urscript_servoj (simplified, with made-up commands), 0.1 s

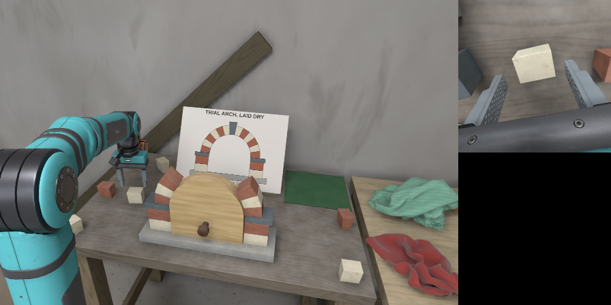R joints 0 2 106 0 72 5, 666 -3 80, 0 0 -100, 9 100 0, 70. Base. Camera -253 -265 696, 88 -7 -48, -7 -100 2
servoj([0.0052, 0.0365, 1.8479, 0.0010, 1.2560, 0.0835])
rq_move(94)
set_base([0.000, 0.000, 0.0000])

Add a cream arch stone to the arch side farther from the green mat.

servoj([0.0053, 0.0400, 1.8612, 0.0018, 1.2392, 0.0843])
